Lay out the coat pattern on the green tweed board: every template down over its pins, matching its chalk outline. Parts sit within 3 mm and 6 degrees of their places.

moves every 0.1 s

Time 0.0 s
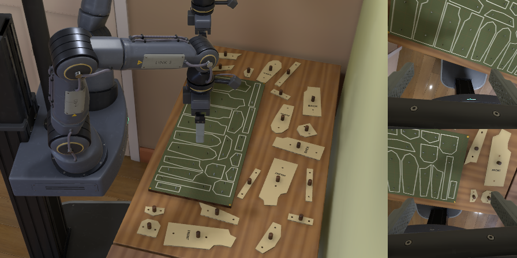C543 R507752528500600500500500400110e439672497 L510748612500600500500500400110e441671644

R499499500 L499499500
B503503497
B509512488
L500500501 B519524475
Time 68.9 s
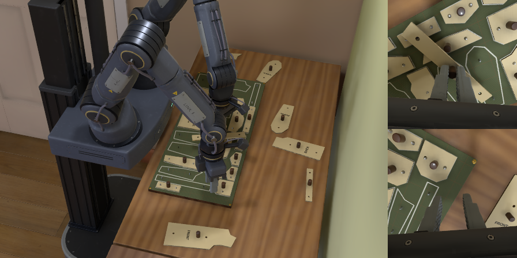C543 R516805517500600500530500404030e473681519 L522805571500600501427500431011e506683617

R486500452 L458500443499514500500
R486501453499502500500 L459500444499515500500
R486502454 L460501445499515500500
R487504457 L462502449500513500500
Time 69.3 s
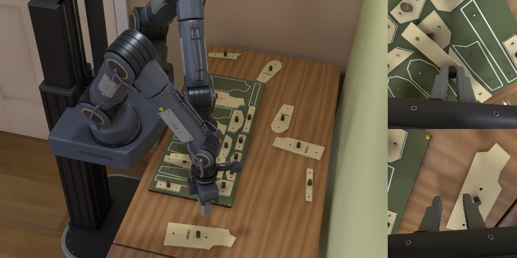C543 R510806497500600500527500404030e467682511 L505805547500600500415500448011e498689602

R488507463500501500500 L467504456500511500500
R490508471 L475506465499509500500
R494508482499501500500 L484506478499506500500
R498506492 L492504490499503500500
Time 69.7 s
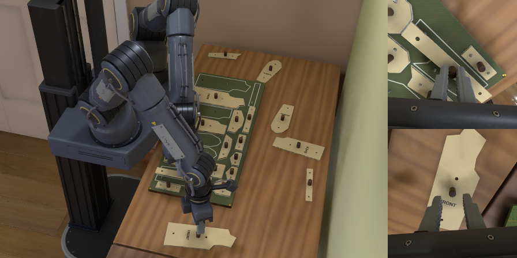C543 R507809486500600500526500404030e466686506 L496808534500600500409500458011e493695592

R499504498 L496502497
R499502499 L499501500
hold
hold
hold
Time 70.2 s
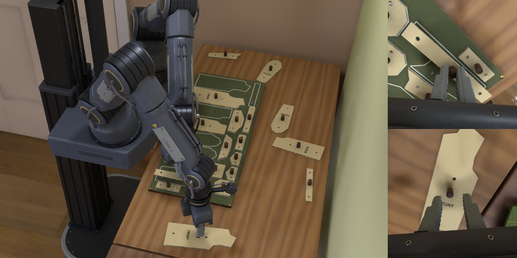C543 R507810486500600500526500403030e467687505 L495808534500600500409500458011e493696591

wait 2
R500498503 L500500502
L500500503
R500499503
hold
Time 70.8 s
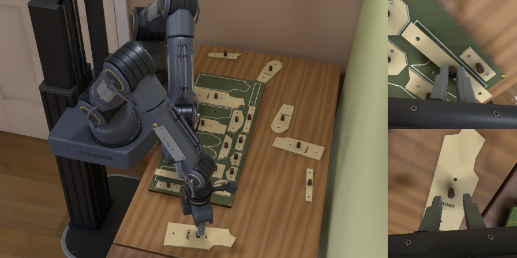C543 R507810486500600500526500403030e467686505 L496809534500600500409500458011e493696592

hold
hold
R499502501 L499502501
R499505502 L499505501
R498509502 L500508501
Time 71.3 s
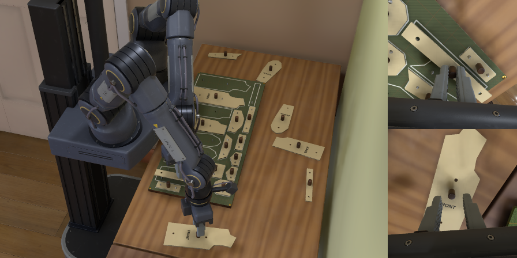C543 R507811486500600500526500403030e468687505 L495810534500600500409500458011e493696591

R498512502 L500510501500500500500
R499512501 L500510501
R500510501 L500509501
R500506501 L500506501500500500500
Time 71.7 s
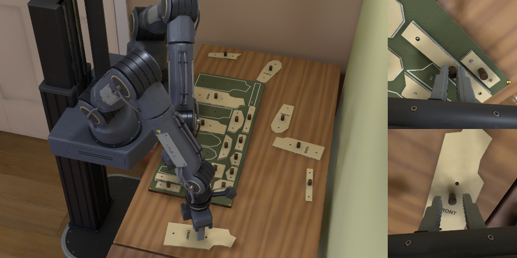C543 R507816487500600500526500403030e471690503 L496814534500600500409500458011e493699589

R500503501 L499503501
R499501501
R499500501
hold
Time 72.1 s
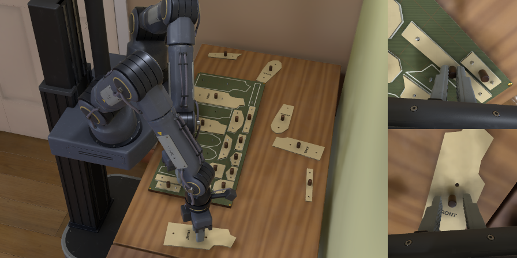C543 R507818487500600500526500403030e471690503 L496815534500600500409500458011e494699589

hold
R500499501500500500470 L499500501500500500519
hold
hold
hold
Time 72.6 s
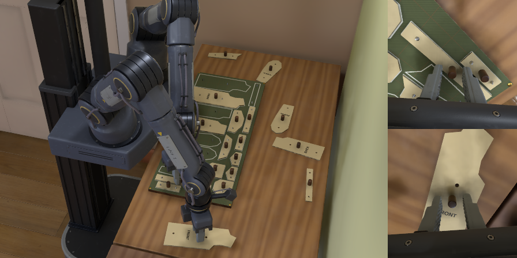C543 R507818487500600500526500403025e471690502 L496815534500600500409500458030e493700588

hold
hold
hold
hold
R499496502 L500497502
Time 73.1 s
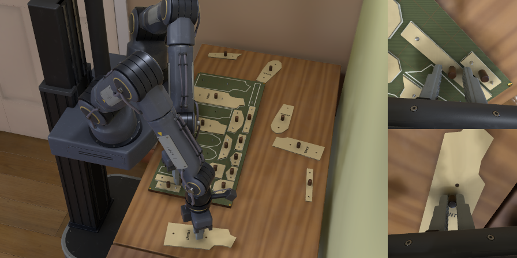C543 R507818487500600500526500403011e471690502 L496815534500600500409500458030e494700588

R499490502 L500492502
R500482504 L500486504
R501474509 L501479508500499500500
R502472520500501500500 L504476518500498500500
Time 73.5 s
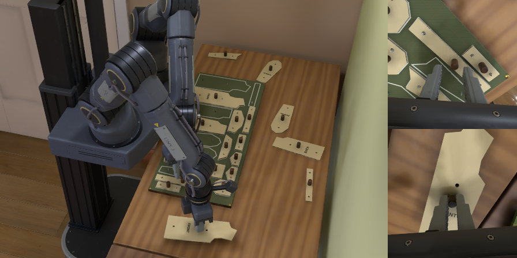C543 R507810489500600500526500403011e468686505 L496809536500600500410500457030e493696592

R504476534 L508478531500496500500
R506484549500501500500 L512483545500494500500
R508492561 L513488556500492500500
R509498567500501500500 L514491562500491500500
